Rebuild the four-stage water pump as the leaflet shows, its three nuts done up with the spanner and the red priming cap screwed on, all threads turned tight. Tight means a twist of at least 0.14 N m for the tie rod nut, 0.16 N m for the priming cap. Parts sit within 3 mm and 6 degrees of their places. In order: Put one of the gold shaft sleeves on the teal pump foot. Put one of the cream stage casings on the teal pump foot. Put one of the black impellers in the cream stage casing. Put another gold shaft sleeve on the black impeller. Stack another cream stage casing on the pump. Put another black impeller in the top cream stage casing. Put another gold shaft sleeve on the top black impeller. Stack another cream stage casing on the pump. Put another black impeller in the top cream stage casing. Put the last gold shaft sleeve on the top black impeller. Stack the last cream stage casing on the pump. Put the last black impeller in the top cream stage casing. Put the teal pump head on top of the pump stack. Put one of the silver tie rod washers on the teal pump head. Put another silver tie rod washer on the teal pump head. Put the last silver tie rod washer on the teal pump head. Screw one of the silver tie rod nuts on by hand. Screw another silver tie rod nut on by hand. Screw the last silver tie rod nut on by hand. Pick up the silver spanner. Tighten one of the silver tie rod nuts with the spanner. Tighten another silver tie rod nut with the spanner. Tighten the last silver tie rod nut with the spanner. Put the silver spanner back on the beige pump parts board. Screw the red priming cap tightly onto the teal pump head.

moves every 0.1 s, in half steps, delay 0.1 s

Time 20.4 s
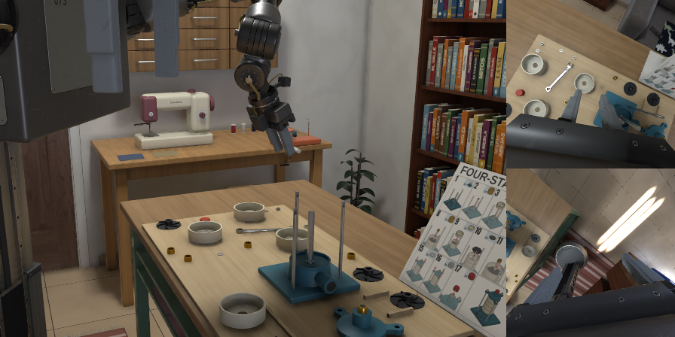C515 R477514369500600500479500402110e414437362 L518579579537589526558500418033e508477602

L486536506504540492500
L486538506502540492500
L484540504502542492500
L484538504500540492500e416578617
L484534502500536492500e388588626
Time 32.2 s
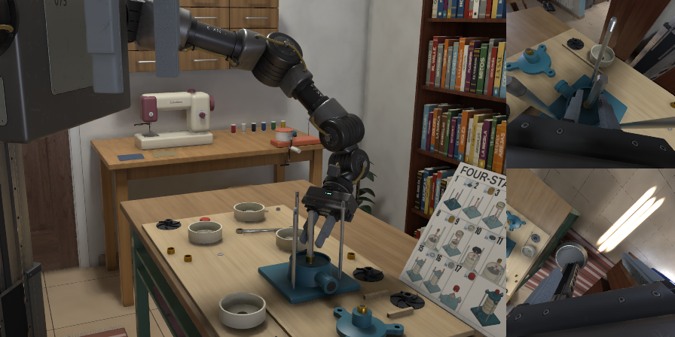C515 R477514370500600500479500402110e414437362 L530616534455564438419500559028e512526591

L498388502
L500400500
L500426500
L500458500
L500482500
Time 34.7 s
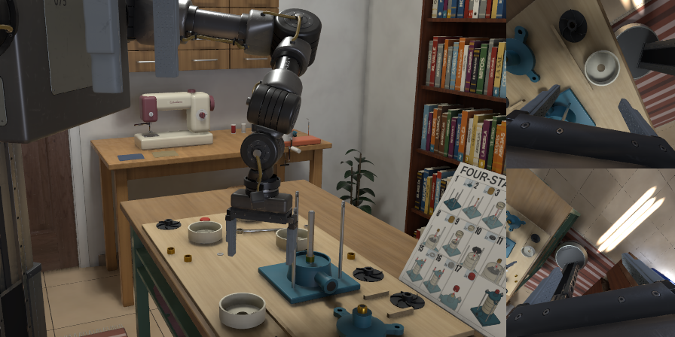C515 R477514369500600500479500402110e414437362 L502616504499600498405500532108e521513556

L463556461502500498500
L480546482
L490536494
L498520500
hold
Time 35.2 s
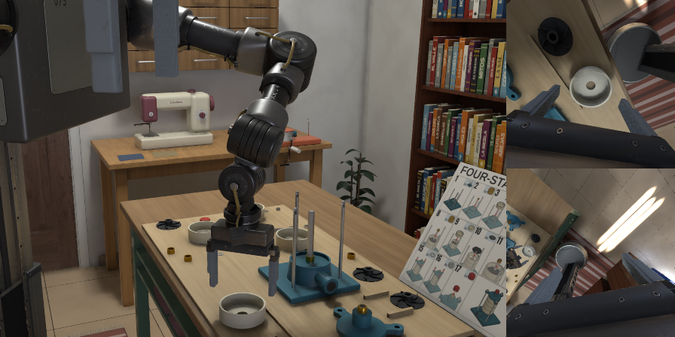C515 R477514370500600500479500402110e414437362 L495627497500600500405500531108e517524542

hold
L500502500
hold
L500514500
L500532500
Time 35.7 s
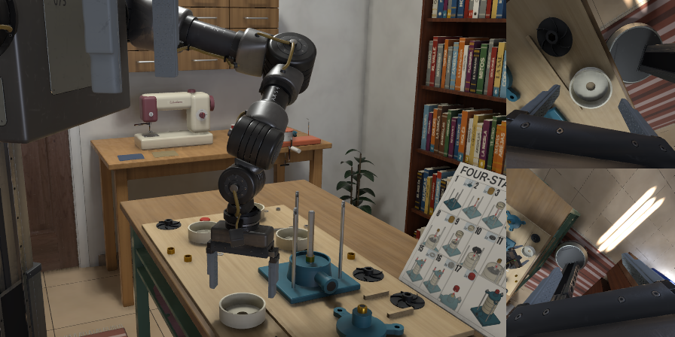C515 R477514369500600500479500402110e414437362 L495628497500600500405500531108e517525542

L500542502
L500538500
L500526500
hold
hold
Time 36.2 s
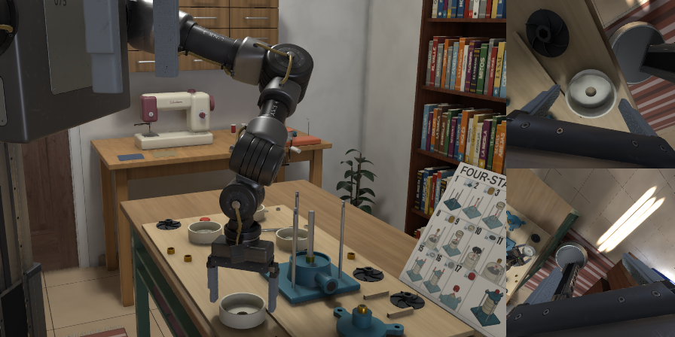C515 R477514369500600500479500402110e414437362 L495635497500600500405500531108e516530542

hold
hold
L500502500500500500478
hold
hold
hold
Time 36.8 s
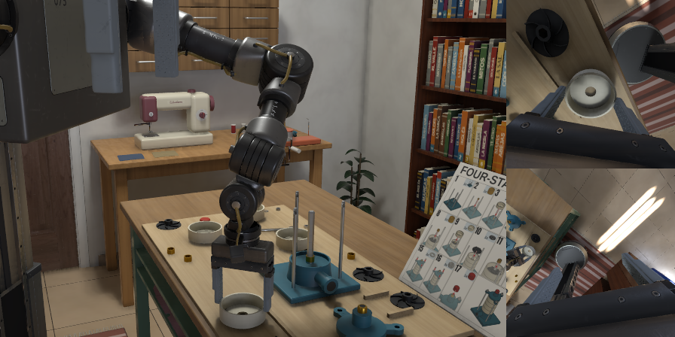C515 R477514369500600500479500402110e414437362 L495635497500600500405500531089e516531542

hold
L500502500500500500496
L500500500
L500480502
L504456504
L512428512
L520410520
L528396528500496500500
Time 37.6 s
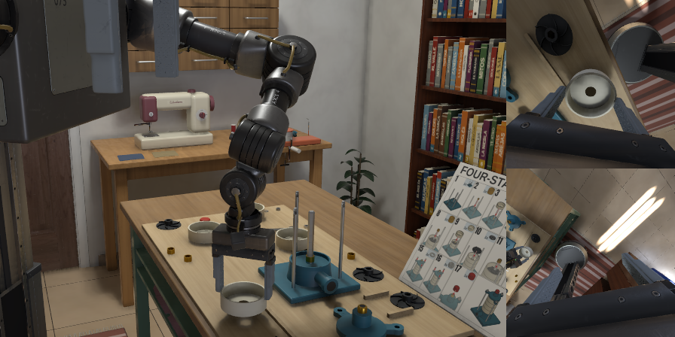C515 R477514369500600500479500402110e414437362 L496625499500600500405500531088e519521545

L528390530500490500500e519396542
L528390532502482500500e513394540
Re498494504 L530392532502474502500e507398546
L534400534502466502500
L537408539500462500500
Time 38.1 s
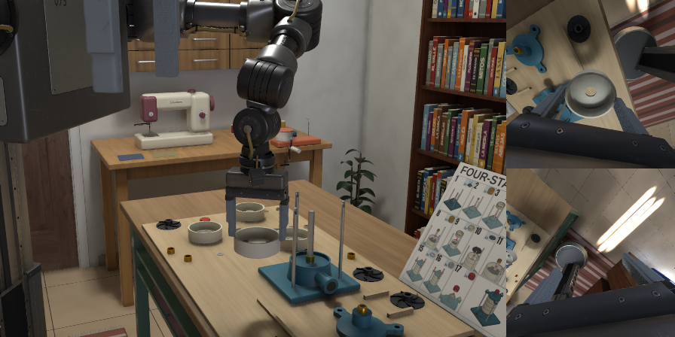C515 R477514370500600500479500402110e414437362 L503600505500600500402500521088e522502554

L545430551500460500500
L557454561500458500500
L569478573500458500500
L575492579500460500500
L573500579500462500500
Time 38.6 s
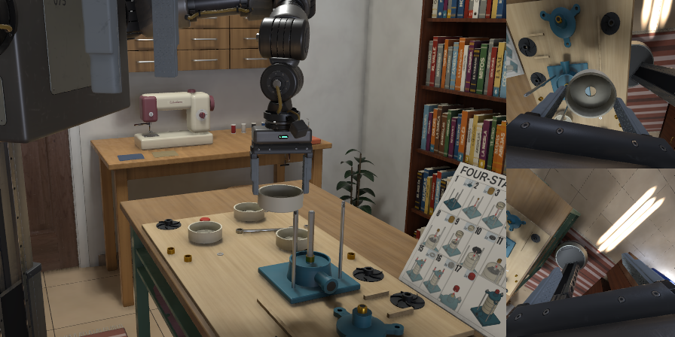C515 R477514369500600500479500402110e414437362 L515584518500600500401500486088e520489573

L567504571500466500500e483494560
L551520555500474500500e487500542
L537534539500482498500
L518540520500490498500
L508532506
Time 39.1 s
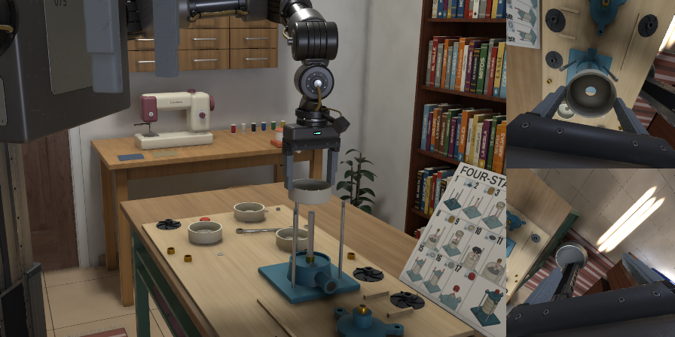C515 R477514370500600500479500402110e414437362 L530588535500600500408500460088e517493587

L502520500
hold
hold
hold
hold
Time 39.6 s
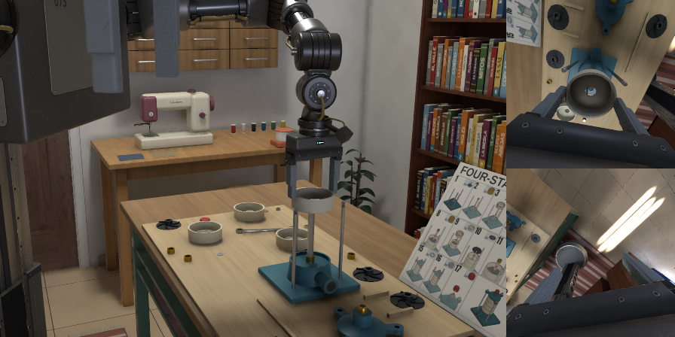C515 R477514370500600500479500402110e414437362 L531591535500600500409500459088e517494587

L498510500
L498518500
L498524500
L500524500
L500536500
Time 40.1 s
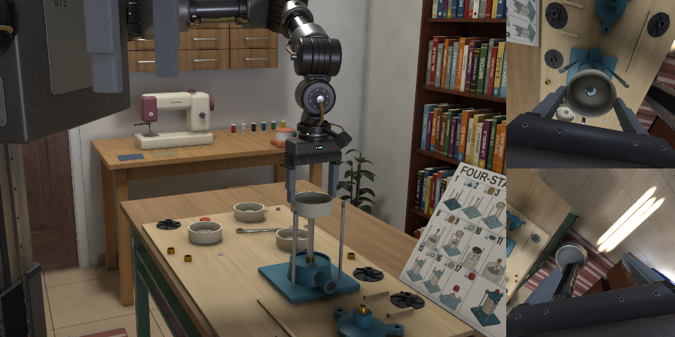C515 R477514370500600500479500402110e414437362 L531594535500600500409500459088e517496587

L500548500
L500560500
L500568500
L500572500
L500570500
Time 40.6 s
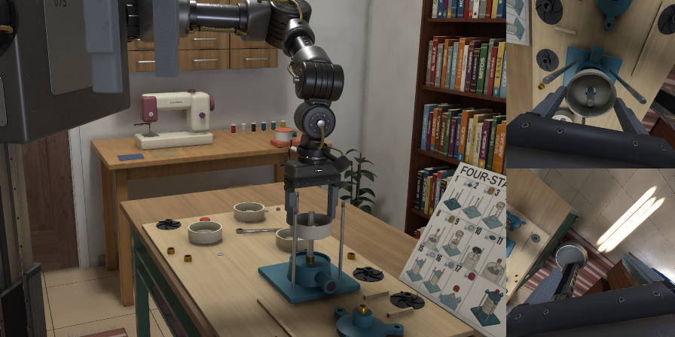C515 R477514370500600500479500402110e414437362 L531608535500600500409500459088e518504585

L500560500
L500552500
L500536500
L500524500
L500512500
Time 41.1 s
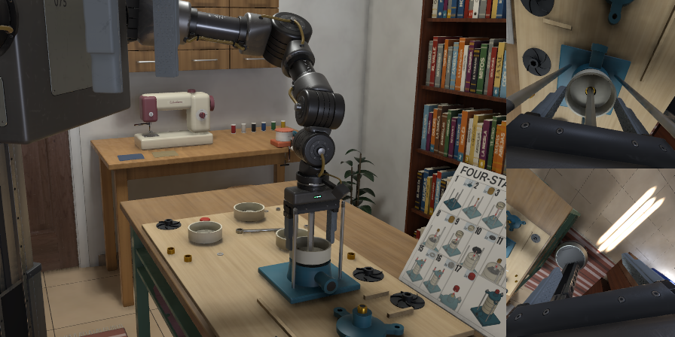C515 R477514370500600500479500402110e414437362 L531620535500600500409500459088e518514582

hold
hold
L500500500
hold
hold
L500502500500500500511
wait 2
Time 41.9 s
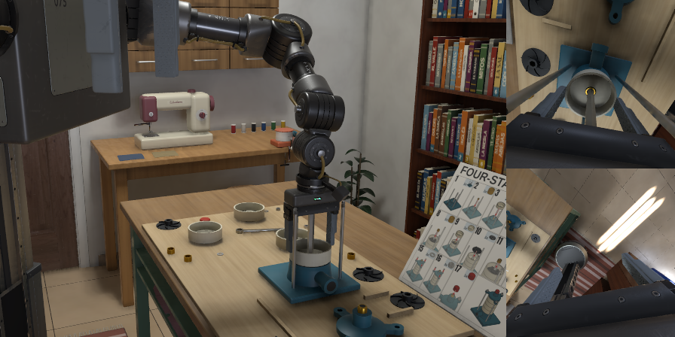C515 R477514370500600500479500402110e414437362 L531621535500600500409500459088e518515582

hold
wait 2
L500500500
L500484500e504474498
L500468500e504464502
L500464500
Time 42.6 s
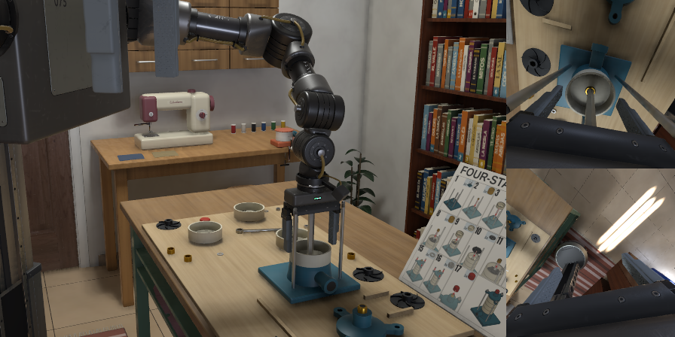C515 R477514370500600500479500402110e414437362 L531620535500600500409500459099e518514582

L498472500
L500484502
hold
L500502502
hold
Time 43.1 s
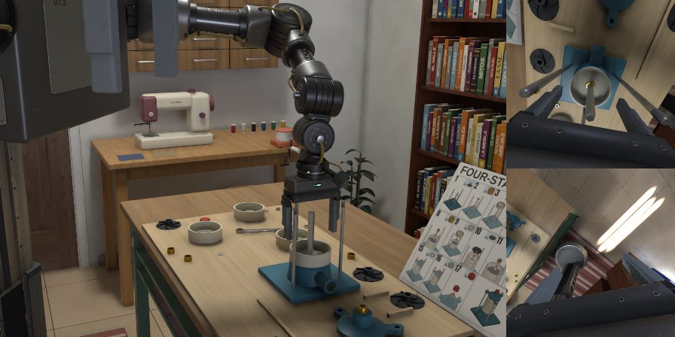C515 R477514370500600500479500402110e414437362 L531614535501600500409500459099e518509583

hold
L500480500500500500460
L500456500500500500460
L504428498500496500460
L506418496498492500460
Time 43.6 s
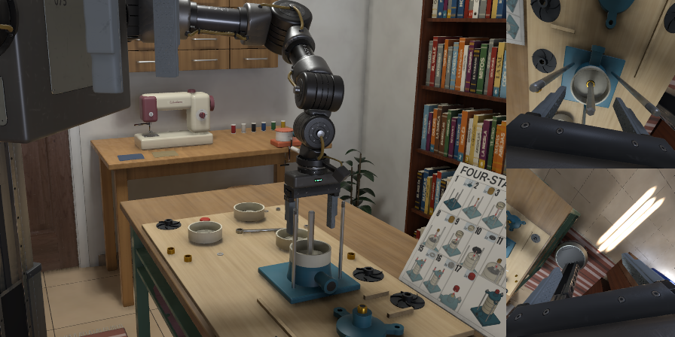C515 R477514369500600500479500402110e414437362 L531609535501600500409500459080e518507584

L518418490492482496471
L528434488488472494500
L536456487486466492500
L538476487484466490500
L538490485484464488500
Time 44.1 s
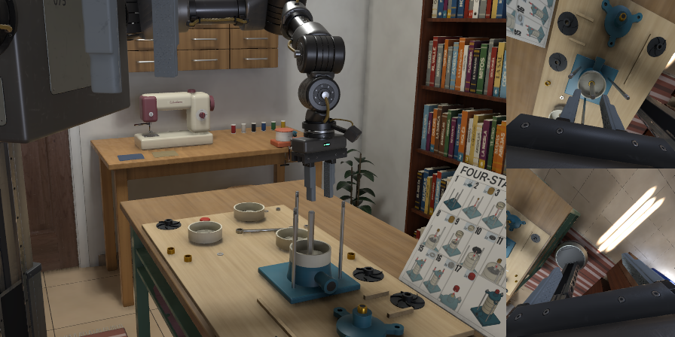C515 R477514369500600500479500402110e414437362 L537591533506599492419500441036e516497591

L538496485486464488500
L536500485488464488500
L536502485488464486500
L536504487488464484500e502502498
L536506487490464484500
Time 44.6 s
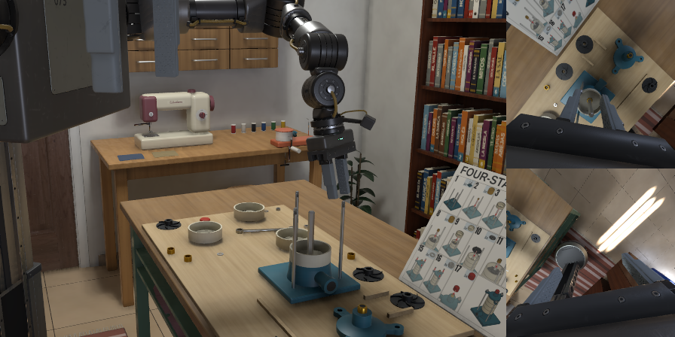C515 R477514370500600500479500402110e414437362 L545590529519597485439500421036e515499593

L532508486490464484500
L530510486490464482500
L530514488492464482500
L528518490494464482500
L526520490496464482500
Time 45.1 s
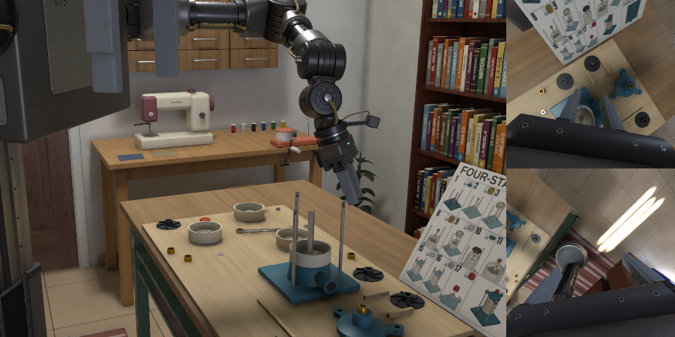C515 R477514370500600500479500402110e414437362 L554592526539591487469500405036e517504589

L524524490496464482500
L524526490498464480500
L522530490500464480500
L522530490500464480500
L522532490500464482500
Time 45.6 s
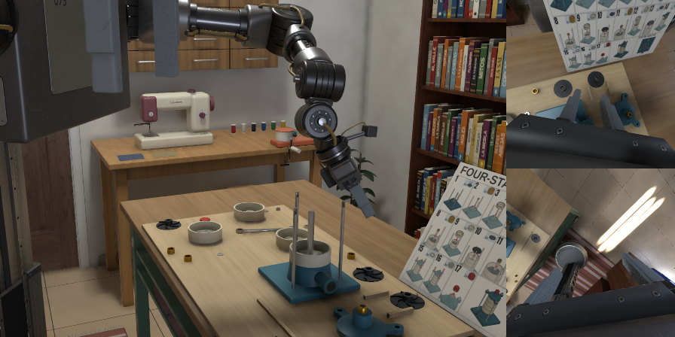C515 R477514370500600500479500402110e414437362 L560597524554584498497500400036e519510579

L520532492502464482500
L520532492504464480500
L520532492506464480500
L520532490506464482500
L526538488508464482500
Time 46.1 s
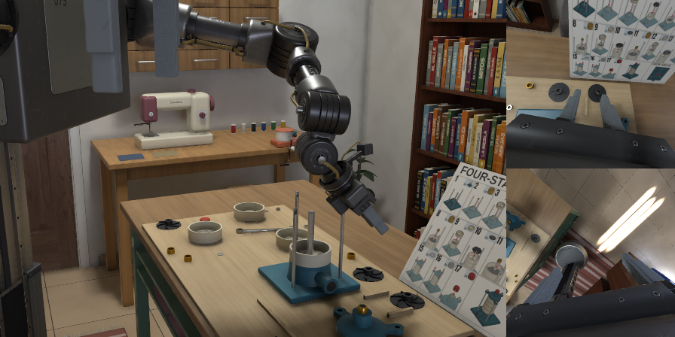C515 R477514370500600500479500402110e414437362 L565605522564574519528500404036e520520560

L532548484508466484500
L542566479508472488500
L550578475504482492500
L546582477502490496500
L536572483
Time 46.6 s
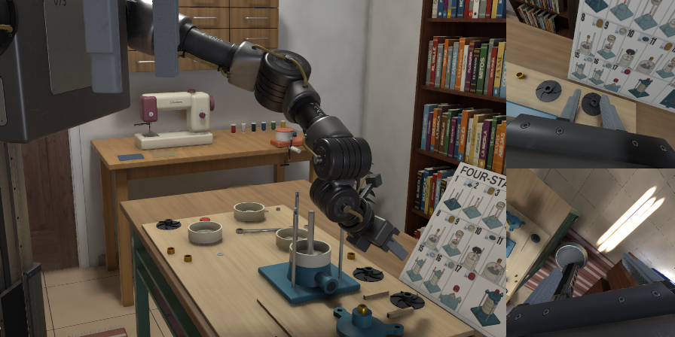C515 R477514369500600500479500402110e414437362 L574618517565565539552500414036e513535535

L522556488500502498500
L510538494
L504520498
hold
hold
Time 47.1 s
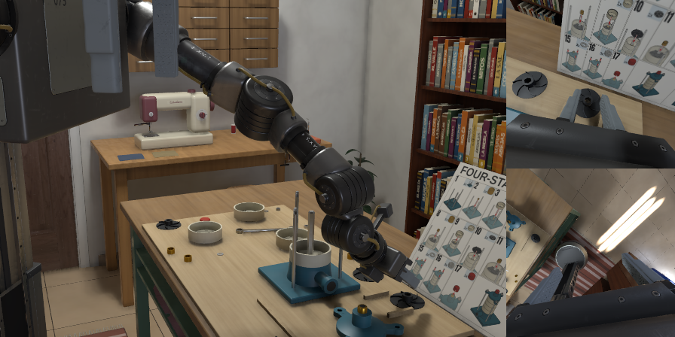C515 R477514369500600500479500402110e414437362 L579630515565564541553500415036e504545525

L502504500
hold
L504510502500502500500
L508520504500504500500
L510532506500506500500
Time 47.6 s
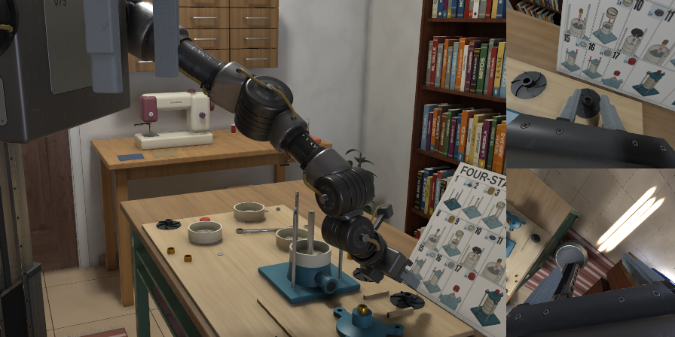C515 R477514369500600500479500402110e414437362 L579630515566564540552500415036e504545525

L510540504
L508538504500504500500
L504528500
L502516500
hold
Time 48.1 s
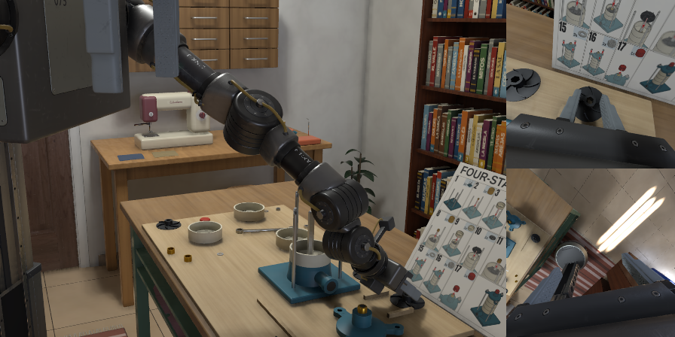C515 R477514369500600500479500402110e414437362 L581637516567564538549500413036e498552522

hold
hold
hold
L504504498
L504506498
L504508496
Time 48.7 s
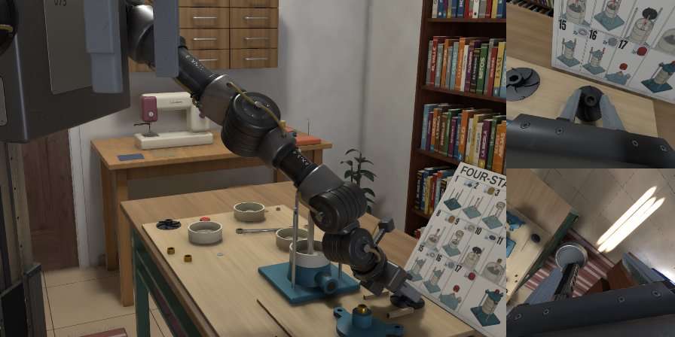C515 R477514369500600500479500402110e414437362 L581638516567564538549500413036e498552522

hold
hold
hold
L504504500500500500481
hold
L502504498
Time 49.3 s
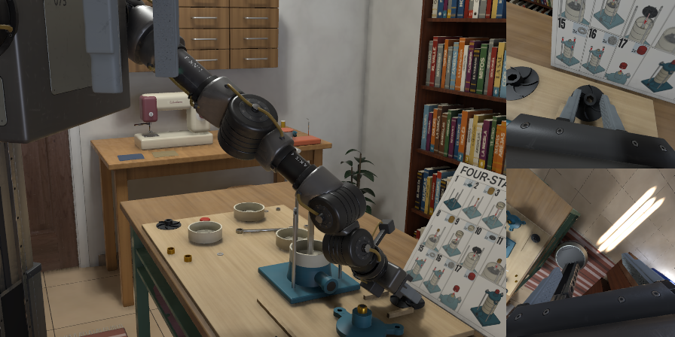C515 R477514369500600500479500402110e414437362 L581639516567564538549500413035e497553521

hold
L502504498
hold
L504500498
L504482496
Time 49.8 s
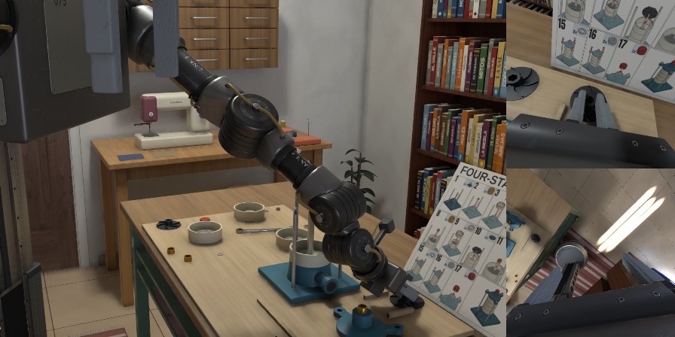C515 R477514369500600500479500402110e414437362 L581638516567564538549500413019e497553521

L502460498
L504434502
L502416502
L502406502
L496404504
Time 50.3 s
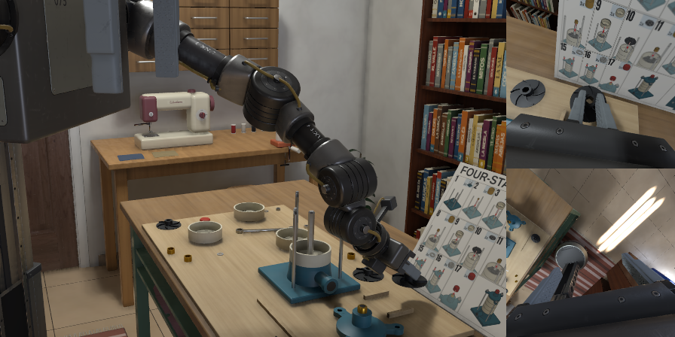C515 R477514370500600500479500402110e414437362 L581622516567564537549500413019e510537531

L482404510
L464408515
L448422521500506500500e529436554
L442436523500514500500e527426550
L450454523502526500500e523420546
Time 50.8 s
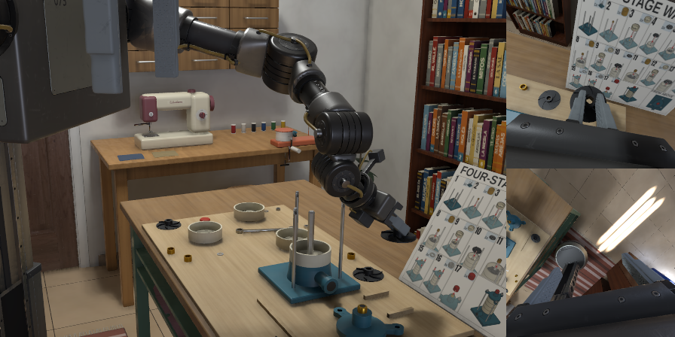C515 R477514369500600500479500402110e414437362 L573602519568564535546499411019e517524542

L462466517502534500500e517420544
L472480514502538502500e513434556
L478486510500540502500e507456578
L482490508500540502500e503466588
L484490508500540500500e499466592
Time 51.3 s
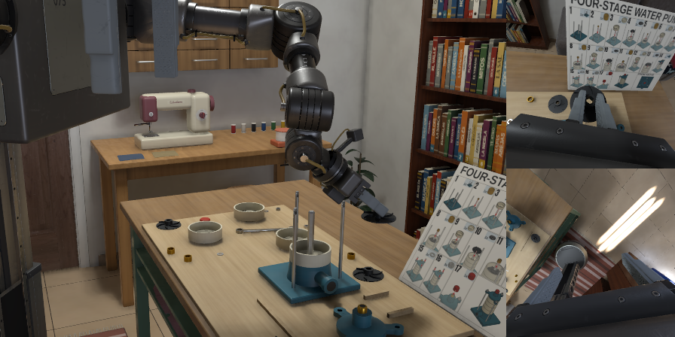C515 R477514369500600500479501402110e414437362 L564595522576564513517500401019e521509556

L486488506500542500500e492468608
L484490506500542500500e482480622
L484486504498542500500e474484628
L482488506498542500500e466494628
L482488504498542500500e458506617
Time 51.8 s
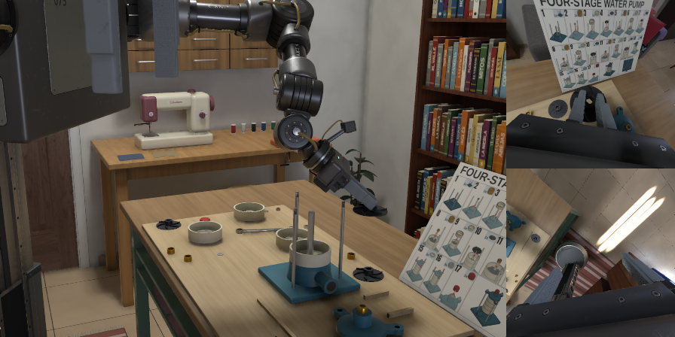C515 R477514369500600500479501402110e414437362 L560591523575564487483500402019e519505581

L482490506500542500500e454516609
L484490504498544500500e449524601
L484488504498544498500e453512583
L482490506498542498500e457504569
L480494506498542500500e457508563
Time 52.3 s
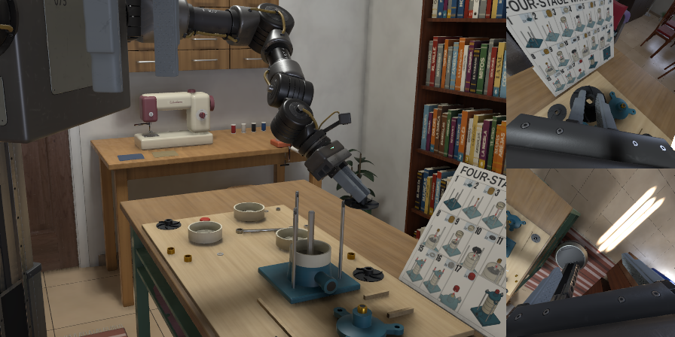C515 R477514370500600500479500402110e414437362 L556588525565564459446501416019e507509609

L480498506498542500500
L480496508498542500500
L480496508500542500500
L480500508500542500500
L480500506500540500500
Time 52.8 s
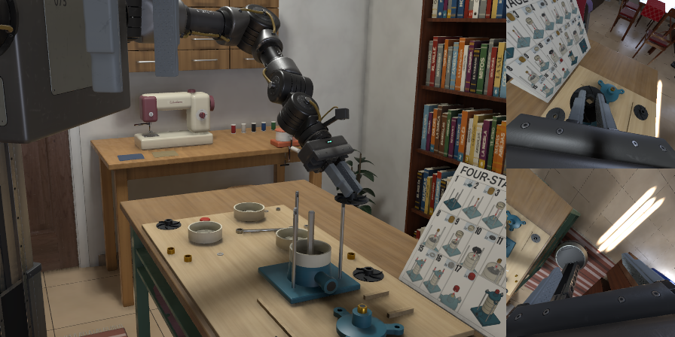C515 R477514370500600500479500402110e414437362 L551587526548564441422500437019e500510618

L478500506500540500500
L478502508500540500500
L478504510500540500500
L478502508500542500500
L478502508500542500500e500494500
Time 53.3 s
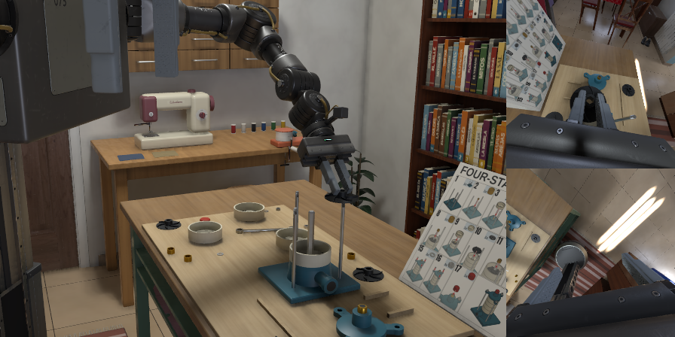C515 R477514370500600500479500402110e414437362 L545587528525564428405500467019e498508621

L478502508500542500500
L478504508500540502500
L478502506500540502500
L478502508500540500500
L478502508500540500500
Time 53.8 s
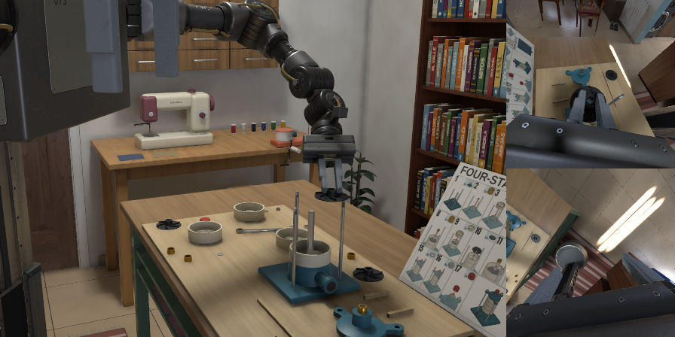C515 R477514370500600500479500402110e414437362 L540587530498564423400500503019e500506619

L478502510500540500500e518488476
L478502510500542500500e524488470
L476502510500542500500e526484466
L478504508500540500500
L478508508502540500500
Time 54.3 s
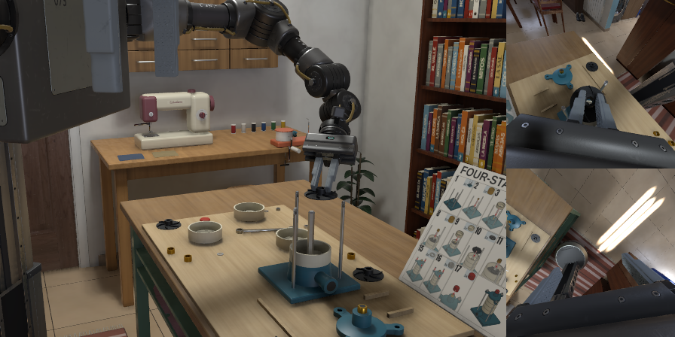C515 R477514370500600500479500402110e414437362 L534587532472564429407501537019e505504611

L480522508502536500500
L484532506500530500500
L490538504500518502500
L496532502
L498522502
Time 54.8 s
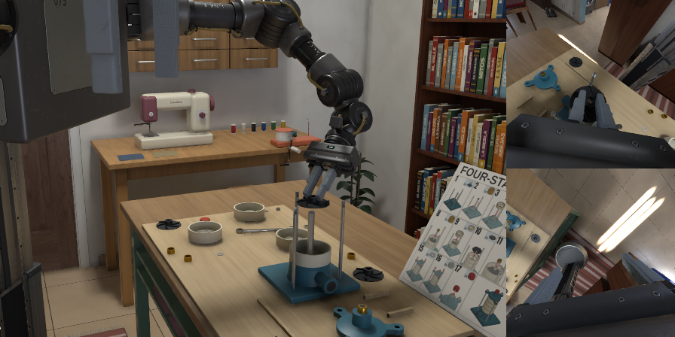C515 R477514369500600500479500402110e414437362 L530593534455564438419500559019e512505599

hold
hold
hold
hold
hold
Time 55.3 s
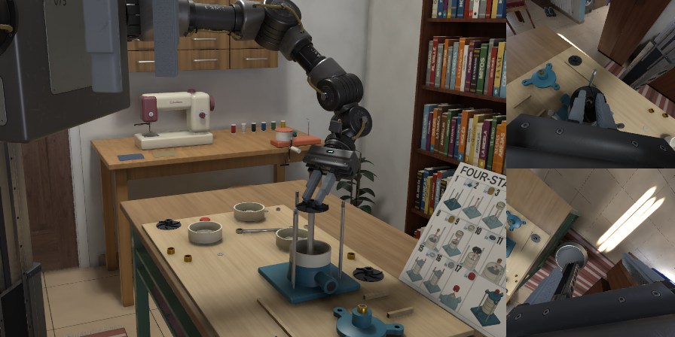C515 R477514370500600500479500402110e414437362 L530594534455564438419500559019e512505599

hold
L498500502
hold
hold
hold
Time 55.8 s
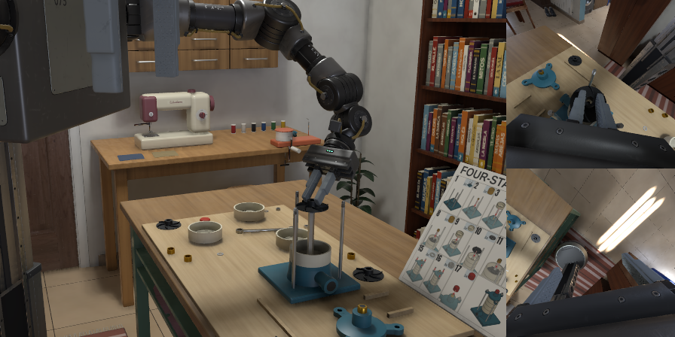C515 R477514370500600500479500402110e414437362 L530594534455564438419500558019e512505600

L500506500500506500500
L500508500500512500500
L498512498500514500500
L500514498500510500500
L498522500500506500500
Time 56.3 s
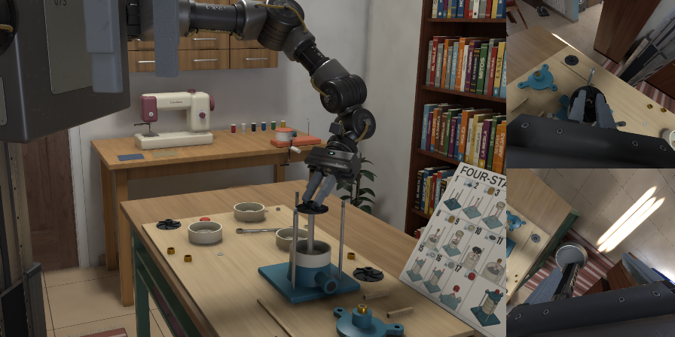C515 R477514369500600500479500402110e414437362 L530596534450564441424500565019e514506595

L500530502
L500546500
L500562500
L500574500
L500578500
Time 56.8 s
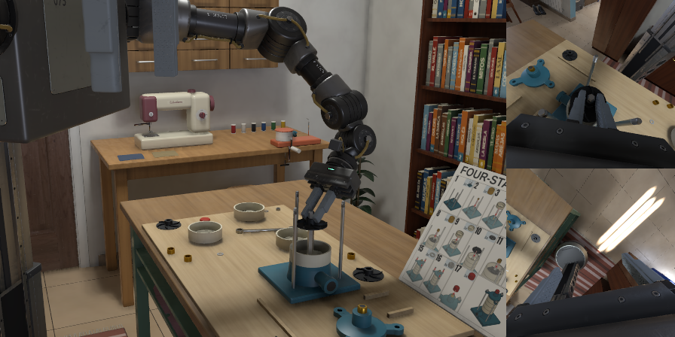C515 R477514370501600500479500402110e414437362 L530606534450564442424500565019e515512591

L500576500
L500566500
L500548500
L500532500
hold
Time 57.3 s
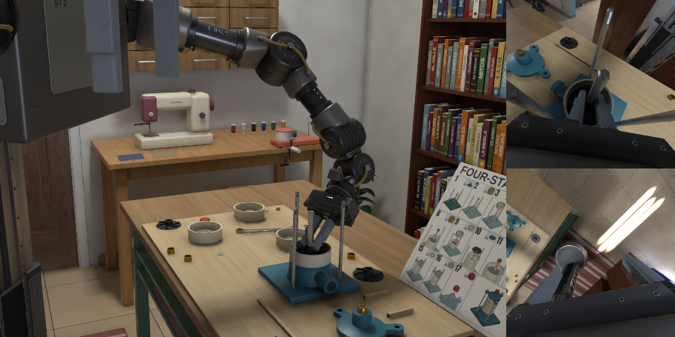C515 R477514370500600500479500402110e414437362 L530621534449564442424500566019e515525585

hold
hold
L500502500500500500512
hold
hold
hold
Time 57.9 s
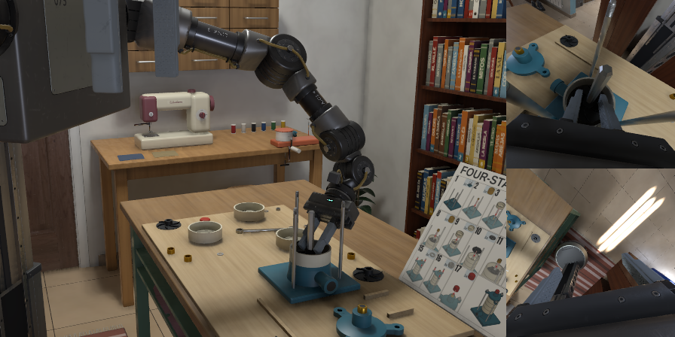C515 R477514370500600500479500402110e414437362 L530622534450564442424500565031e514527584

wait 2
L502498500
L502478500
L500452500
L500422500
L500406500
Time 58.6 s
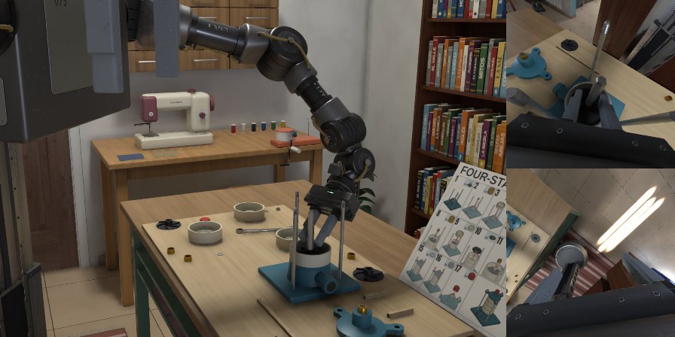C515 R477514370500600500479500402110e414437362 L530613534450564442424500565031e515519588

L500398502
L498404500
L500424500
L500452500
L500478500
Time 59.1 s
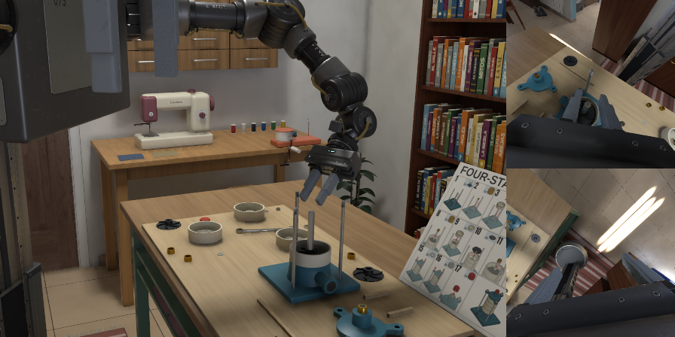C515 R477514370500600500479500402110e414437362 L530592534450564442424500565031e514502595

L500492500
hold
hold
hold
L504496504502498498503
L510494510506494494500
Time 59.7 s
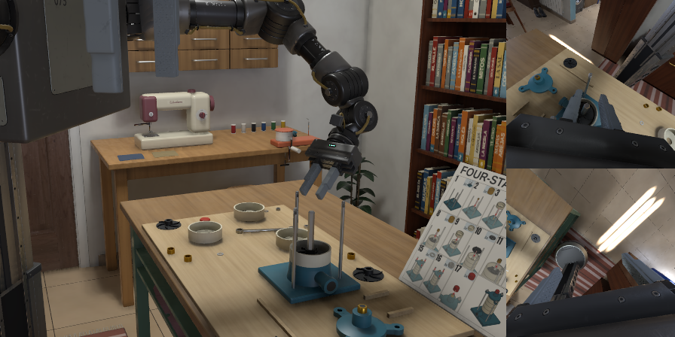C515 R477514370500600500479500402110e414437362 L530591534450564442424500565031e514502596

L518508520510490490500
L524528530516486488500
L531544538522480484500e488504524
L537550543524476482500e488508528
L539554547526476482500e492512524
